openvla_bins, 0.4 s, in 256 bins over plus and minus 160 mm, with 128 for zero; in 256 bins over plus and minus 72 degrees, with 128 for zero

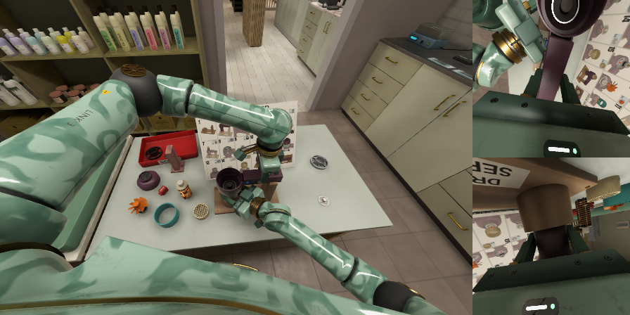R -22 130 612, -71 -26 65, -65 60 -47, 58. L 90 53 534, 0 62 79, -9 -78 61, 37. Base. Head 12 52. Camera 642, 0 -61 -79

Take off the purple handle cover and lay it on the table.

128 128 128 128 128 128 111 128 123 122 128 128 128 63 128 128 128 128 128
